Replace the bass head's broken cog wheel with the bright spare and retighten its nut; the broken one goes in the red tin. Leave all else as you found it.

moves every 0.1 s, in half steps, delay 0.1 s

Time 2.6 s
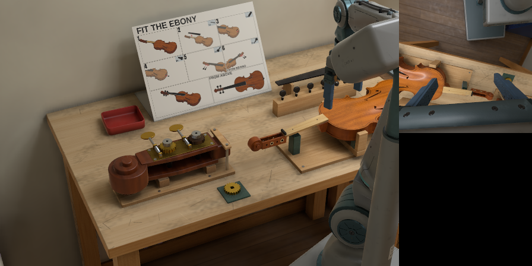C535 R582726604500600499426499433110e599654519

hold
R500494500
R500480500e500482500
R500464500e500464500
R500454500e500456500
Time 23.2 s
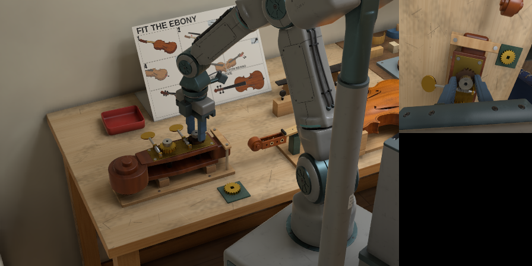C535 R489765621500600500555500416035e543649580

R500500500501616502500
R500500500498616501500
R500500500498616501500
R502500499501616502500
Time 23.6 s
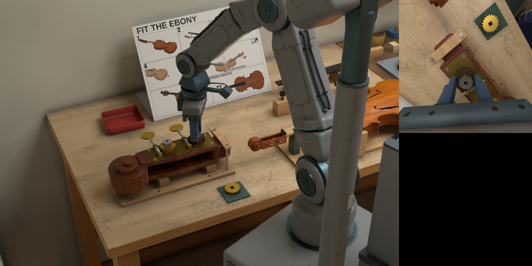C535 R489765621500600500471500404035e539648576

R500500500501614502500
R500500500498614501500
R500500500498616501500
R500500500501616502500
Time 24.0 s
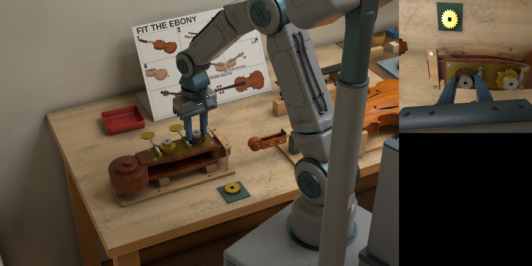C535 R489765621500600500405500469035e534648571

R499500498501616502500
R500500500500616500500
R500500500498616501500
R500500500500616503500
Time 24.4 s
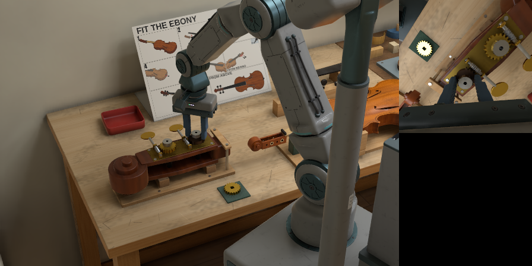C535 R489765621501600500410501543035e531648569

R502500499501616502500
R502500499500614500500
R499500498500614500500
R500500500500616500500
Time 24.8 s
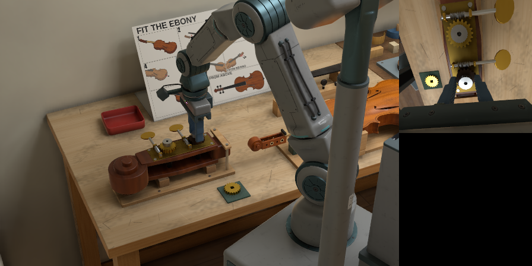C535 R489765621500600500474501596035e527648565

R500500500501616502500
R500500500501616502500
R500500500498612501500
R500500500498588501500
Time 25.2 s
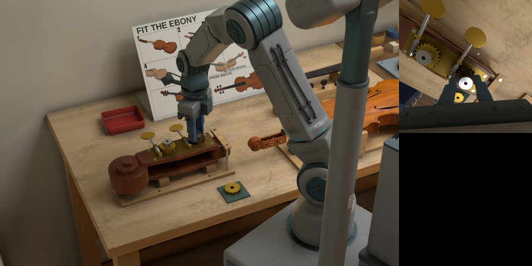C535 R489765621500600500556500583035e522649561

R500500500500562500465
R500500500500532500500
R499500498500510500500
hold
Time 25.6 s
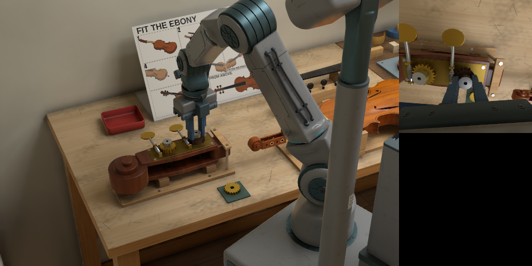C535 R489765621500600499584501555024e519650559

hold
hold
R499500498500452500500
R499500498500404500500
R499500498500384500500
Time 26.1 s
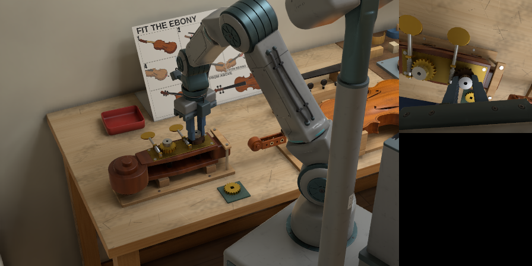C535 R489765621500600499569500573024e520650559

R499500498502382499500
R499500498502382499500
R499500498500384500500
R499500498500384500500
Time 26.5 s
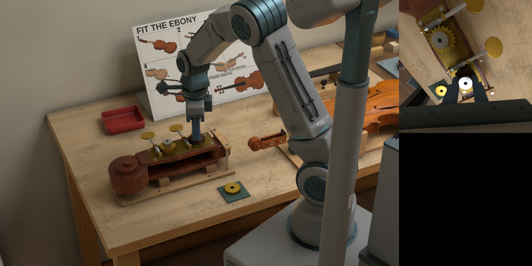C535 R489765621500600500479500598024e526648564

R499500498500382500500
R499500498500382500500
R499500498500384500500
R499500498502384499500
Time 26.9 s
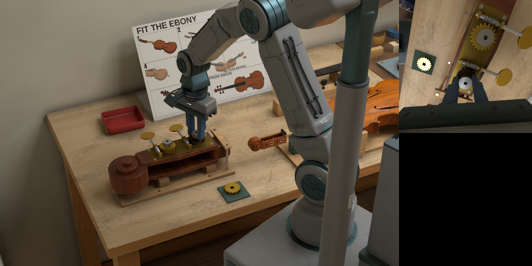C535 R489765621500600499417500556024e529648567

R499500498502384499500
R500500500500384500500
R502500499499384498500
R502500499500384497500
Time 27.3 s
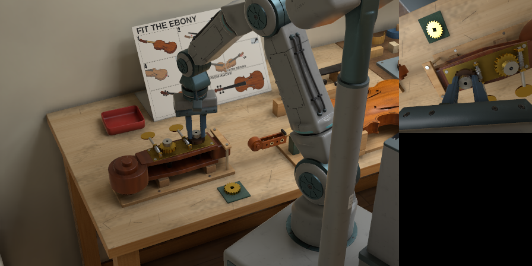C535 R489765621500600500407500464024e534648571

R502500499500384497500
R502500499500384497500
R502500499500384497500
R500500500500384497500
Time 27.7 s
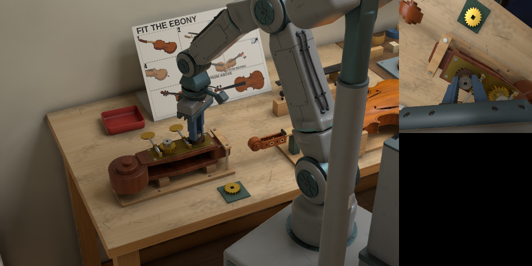C535 R489765620499600500457499410024e537648573

R501500502500384497500
R501500502500384497500
R501500502502384499500
R501502502500384500500
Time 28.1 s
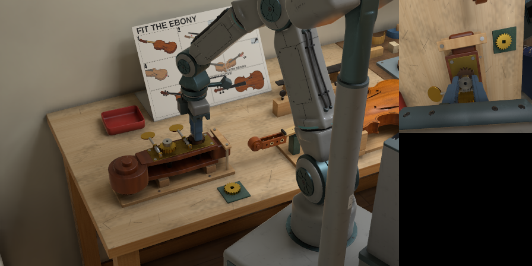C535 R489765620500600500541500409024e540648577

R501502502500384497500
R501502502500384497500
R501502502499384498500
R501502502499386498500
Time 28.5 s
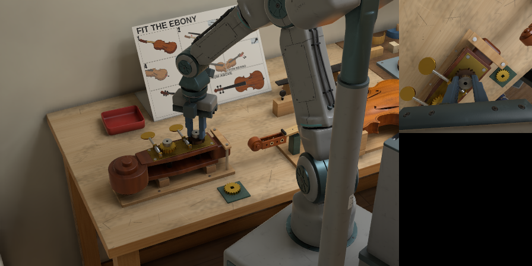C535 R489764620500600500596500472024e544649581

R501502502500386497500
R501502502500384497500
R501502502500388497500e527514532
R501502502500410497500
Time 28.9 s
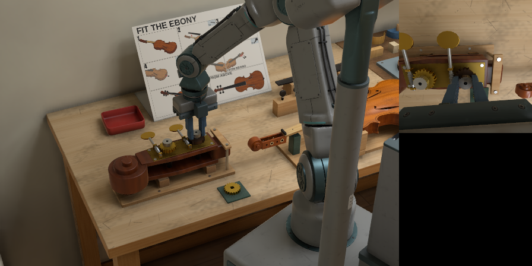C535 R489764620500600500578500562024e551652588

R501502502500438497511e519514526
R501502502500468497500
hold
hold
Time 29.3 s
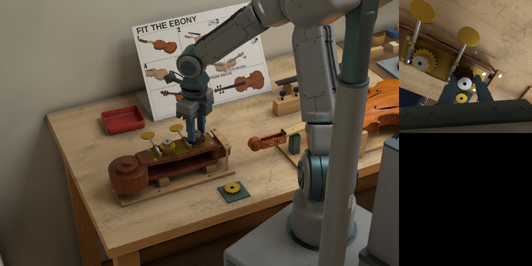C535 R489764621500600500557500582035e554653591

R500500500500508500500
R500500500500548503500
R500500500500592503500
R499500498501612502500
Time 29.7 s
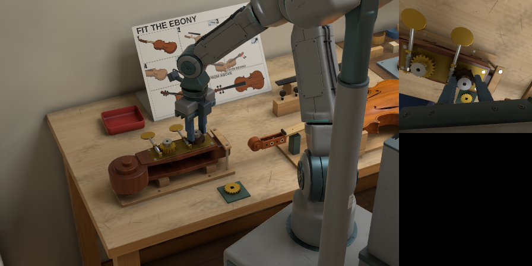C535 R489765621500600500575500566035e553653590

R498498501501616502500
R500498500500616500500
R500498500500616500500
R500500500501614502500
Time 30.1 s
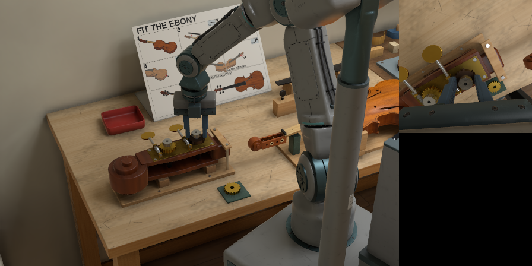C535 R489765621500600500597499475035e546650583

R500500500501614502500
R502500499500616503500
R500500500501616502500
R500498500500616500500
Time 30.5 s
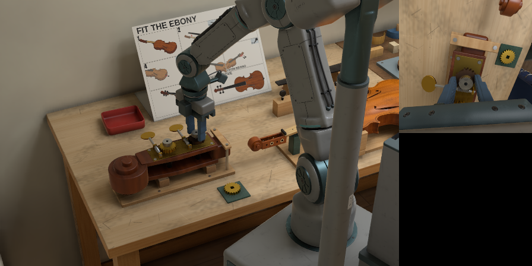C535 R489765621500600500554500416035e543649580

R499498498500616500500
R500500500501616502500
R500500500501614502500
R500500500500614503500
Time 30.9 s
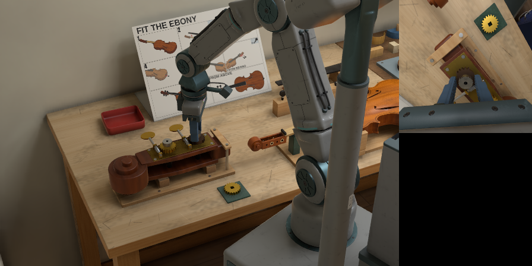C535 R489765621500600500471500404035e539648575

R500500500500616503500
R500500500498616501500
R499500498500616500500
R500500500500616500500
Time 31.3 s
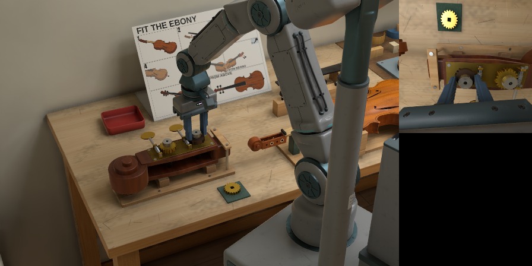C535 R489765621500600500405500470035e534648571

R502498499501616502500
R500498500501616502500
R500500500500616503500
R500502500500616503500
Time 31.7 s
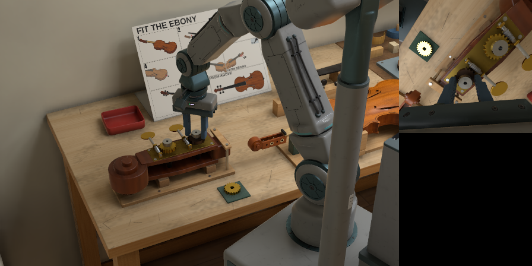C535 R489764621500600500415500553035e530648567

R500500500500614500500
R499500498500614500500
R500500500500616500500
R502500499500616503500
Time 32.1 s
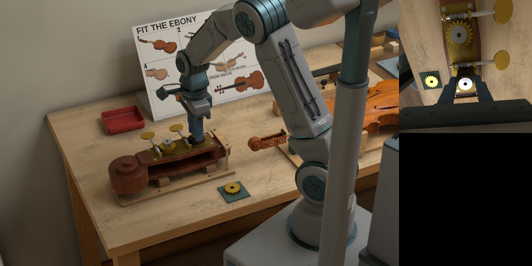C535 R489765621500600500474500597035e527648565

R500500500501616502500
R500500500500616500500
R500500500500610500500
R500500500500588500500
